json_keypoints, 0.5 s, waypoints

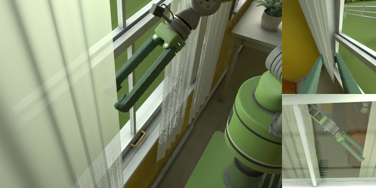R 432 551 1423, 33 72 -61, 91 -42 0, 43. Camera 112 949 1929, 38 -61 -70, -85 -53 0
{"arm": {"points": [392.2, 464.8, 1496.7, 403.3, 564.2, 1423.1, 460.9, 537.5, 1423.2]}}

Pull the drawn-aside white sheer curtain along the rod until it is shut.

{"arm": {"points": [392.2, 464.8, 1496.4, 419.1, 557.0, 1423.0, 445.4, 544.8, 1423.1]}}
